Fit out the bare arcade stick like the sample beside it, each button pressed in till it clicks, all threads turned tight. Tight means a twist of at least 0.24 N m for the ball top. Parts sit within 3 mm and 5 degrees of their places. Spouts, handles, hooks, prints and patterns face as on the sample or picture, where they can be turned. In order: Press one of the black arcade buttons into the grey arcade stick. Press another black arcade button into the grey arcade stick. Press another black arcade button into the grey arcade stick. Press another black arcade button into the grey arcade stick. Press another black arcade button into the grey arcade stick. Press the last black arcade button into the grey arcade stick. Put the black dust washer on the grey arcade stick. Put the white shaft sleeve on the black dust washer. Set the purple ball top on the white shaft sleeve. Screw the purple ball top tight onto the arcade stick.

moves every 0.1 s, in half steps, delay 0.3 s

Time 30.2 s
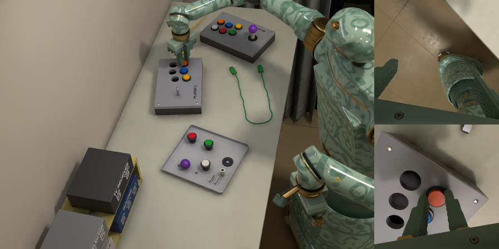C548 R461840633500600500573500569024e531770644 L544789425499600500473499596110e609748395

hold
R500510500e498496500
R500502500500500500510
R498500500500500500509
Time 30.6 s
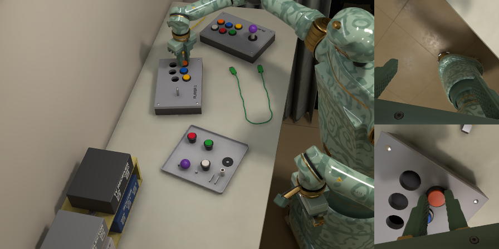C548 R461840633500600501573500569024e530770644 L545789425499600501473499596110e609748395

R500494500
R502476498
R503462494
R509462465
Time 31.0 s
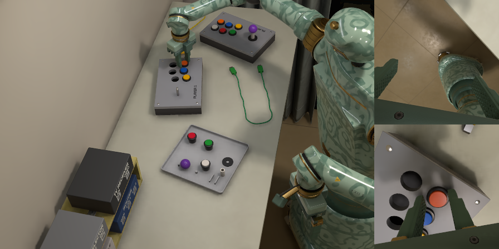C548 R461840633500600501572499569033e530769644 L544789425499600500473499596110e609748395

R517470434
R520484414
R522498404500500498507
R522504400
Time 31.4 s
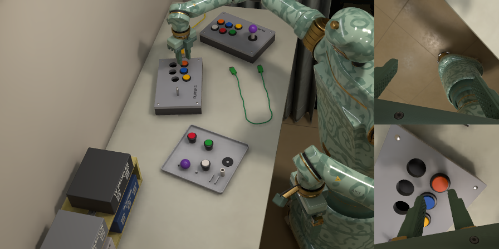C548 R463833625500600501573500569033e531766645 L544789425499600500473499596110e609748395

R524506402498500500500
R524506402
R524504402e472488470
R524504400
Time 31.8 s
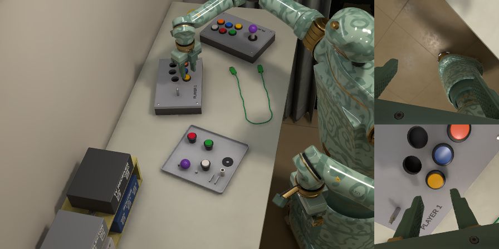C548 R467833604500600501573499569040e528765641 L544789425499600500473499596110e609748395

R524504400
R522506402
R522506402
R522504402
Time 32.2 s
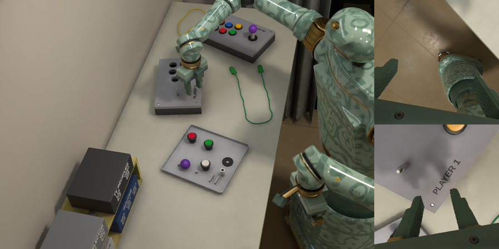C548 R472834582500600501573500569040e521763633 L544789425499600500473499596110e609748395

R524506402
R524504404
R522504404
R521506406
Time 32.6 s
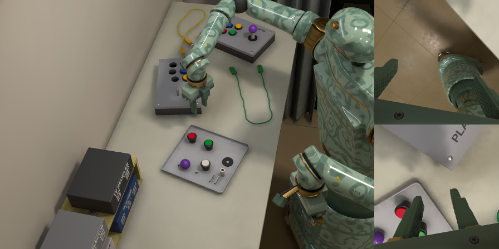C548 R477836560500600501573500569040e512763620 L544789425499600500473499596110e609748395

R520510414
R515516437
R509518463
R504512484498500500500
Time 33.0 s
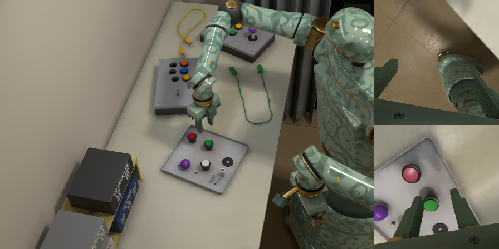C548 R481838540500600501573500569040e506764605 L544789425499600500473499596110e609748395

hold
hold
hold
hold
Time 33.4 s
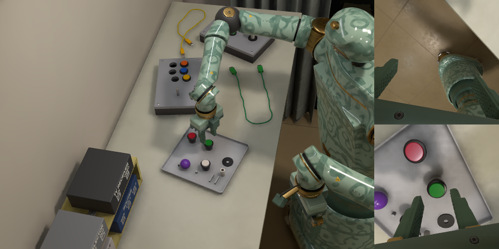C548 R482840535500600500573500569040e505766600 L544789425499600500473499596110e609748395

hold
hold
R502498502
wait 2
R500500500
R500502500
R500514502
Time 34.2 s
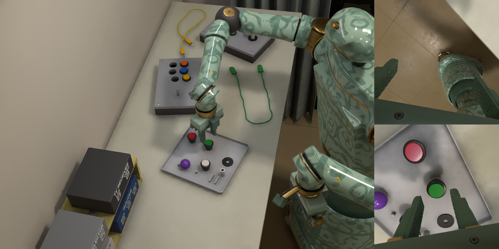C548 R482840535500600500573500569040e505766601 L544789425499600500473499596110e609748395

R500526502
R500528500
R502522500e497506492
R502512500
hold
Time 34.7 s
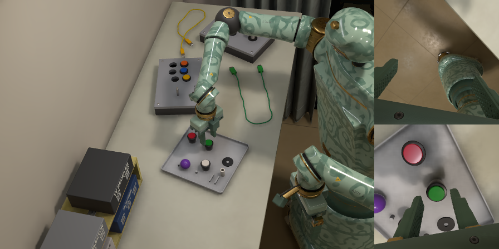C548 R482844535500600500573500569040e504768600 L544789425499600500473499596110e609748395

hold
R500498500500500500474
hold
hold
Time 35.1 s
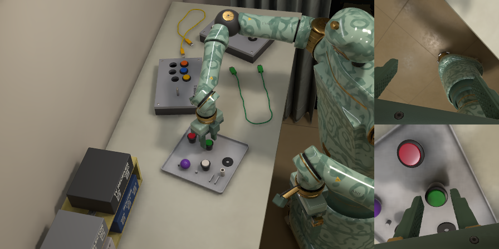C548 R482847535500600500573500569040e504768600 L544789425499600500473499596110e609748395

hold
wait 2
R500478502
R499454506
R493434523
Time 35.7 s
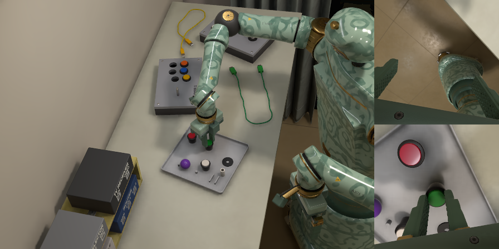C548 R482847535500600500573500569024e504768600 L544789425499600500473499596110e609748395

R485426546
R474442573
R465464590
R462474596
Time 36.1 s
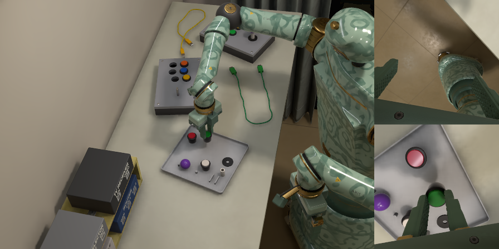C548 R481836538500600500573500569024e505763603 L544789425499600501473499596110e609748395

R462476598502500500500
R464478598
R462476598
R462476598
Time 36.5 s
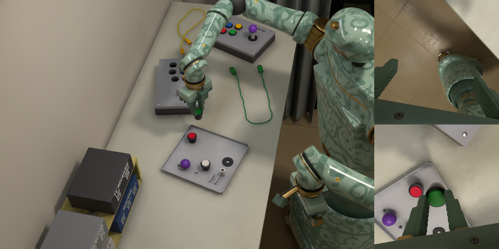C548 R472827561500600500572500569024e513758619 L544789425499600501473499596110e609748395

R462478598
R462478598
R462476598
R462480600
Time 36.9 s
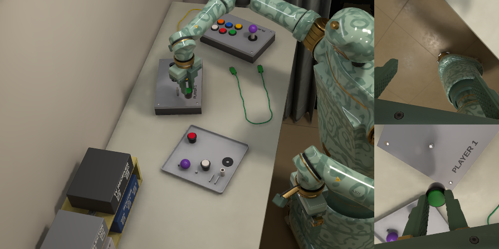C548 R464822582501600500573500569024e519758629 L544789425499600501473499596110e609748395

R462490596
R466520582
R475550563
R485556536
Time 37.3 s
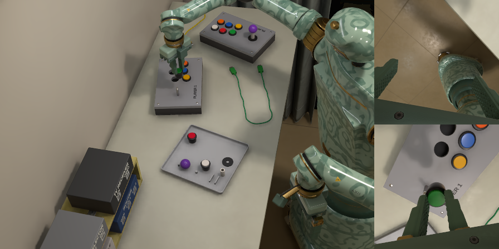C548 R456818604501600500572500569024e522758633 L544789425499600500473499596110e609748395

R494546511
R500524500
hold
R502500500
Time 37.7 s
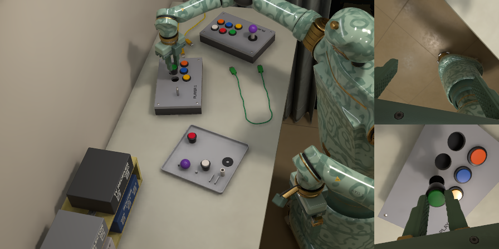C548 R452829613501600500572499569024e520763633 L544789425499600500473499596110e609748395

hold
R500502500
R500514500
R502524500
R502528500
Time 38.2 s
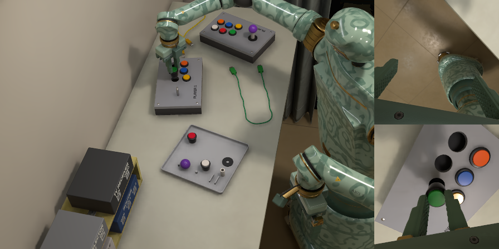C548 R452830613501600501573499569024e520764633 L544789425499600500473499596110e609748395

R502526500
R500524500
R500524500
R500522500
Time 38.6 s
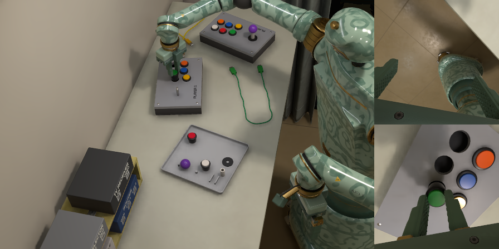C548 R452835613501600501572499569024e520766633 L544789425499600500473499596110e609748395

R502520500
R500516500
R500520500
R500522500
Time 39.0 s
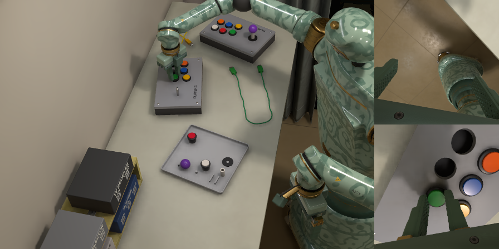C548 R452840613501600501573499569024e519768633 L544789425499600500473499596110e609748395

hold
hold
R500512500
R500504500500500500510
R500502500500500500509
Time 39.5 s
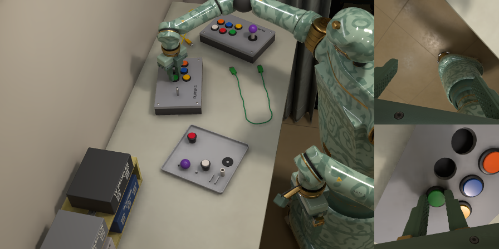C548 R452841613500600501573499569024e519769632 L545789425499600501473499596110e609748395

hold
hold
R500492498
R500476500
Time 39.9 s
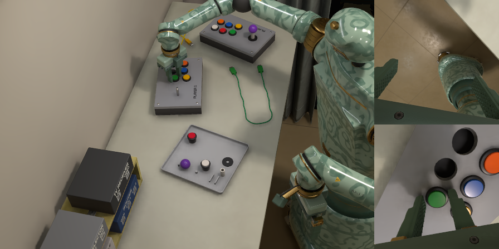C548 R452841613501600501573499569033e519769632 L544789425499600500473499596110e609748395

R501458496
R507438481e504466499
R512430459
R518452432
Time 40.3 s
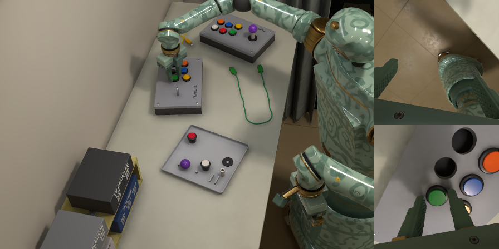C548 R452839613501600501573499569033e520768633 L544789425499600500473499596110e609748395

R522482412500500500507
R524500404
R524508400
R524510400
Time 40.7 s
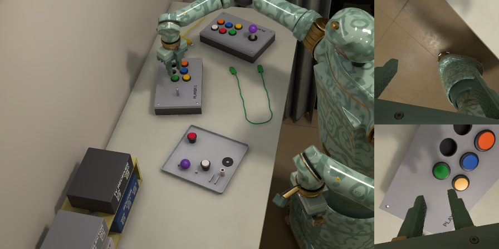C548 R455826602500600501573499569033e519760631 L544789425499600500473499596110e609748395

R524510400
R524510402
R524510402
R524508402
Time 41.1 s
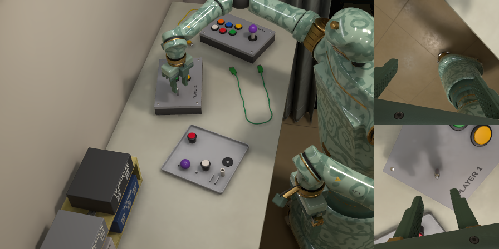C548 R460828580500600501573499569040e514760623 L544789425499600500473499596110e609748395

R524512402
R520526412
R516540428
R510544455
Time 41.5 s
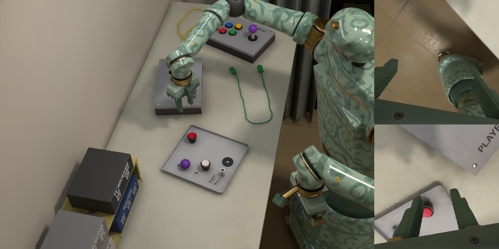C548 R465830558500600501573499569040e508761611 L544789425499600500473499596110e609748395

R504538482
R502522498
hold
hold
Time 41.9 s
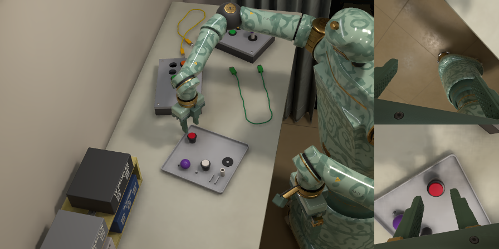C548 R468839544500600501573499569040e505766603 L544789425499600500473499596110e609748395

R500498500
R500502500
R502512500
R502524500498500500500
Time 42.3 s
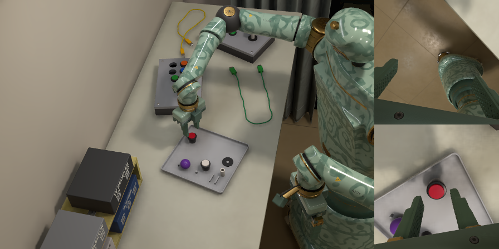C548 R468841544500600501573500569040e505766603 L544789425499600500473499596110e609748395

R500526500
R500522500
R502512500
R502504500
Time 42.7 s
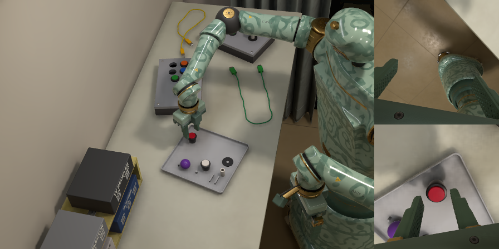C548 R468845544500600500573500569040e505769603 L544789425499600500473499596110e609748395

hold
R500498500500500500474
hold
hold
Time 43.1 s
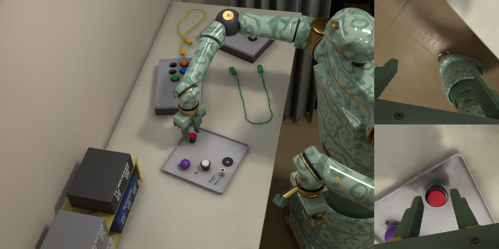C548 R468847544500600500573500569040e505770602 L544789425499600500473499596110e609748395

hold
hold
R502500500
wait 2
R500476500
R500452502
R500426512
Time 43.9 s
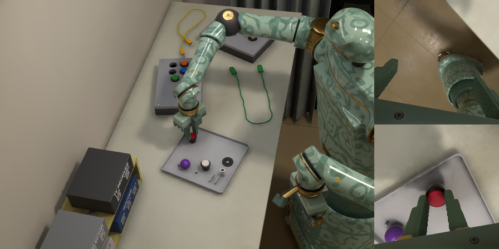C548 R468847544500600500573500569024e505770602 L544789425499600500473499596110e609748395

R496410526e514444518
R489412547
R484428568
R482454588
